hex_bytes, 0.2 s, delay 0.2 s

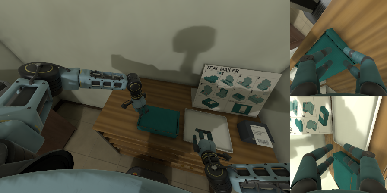R 281 569 186, 19 55 81, -14 83 -53, 23, tips 19 -20 131, 19 19 131, -19 20 131, -19 -20 131. L -26 568 327, 12 99 -9, -54 14 83, 26, tips 18 19 131, 19 -24 131, -19 -23 131, -19 19 131. Base. Camera 1546, 0 79 61, 100 0 0

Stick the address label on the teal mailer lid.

A557EA80A8E67FD801C938008008008008008008008008008008008007787E47C67CB83796ECD2800800800800800800800800800800800800800800800
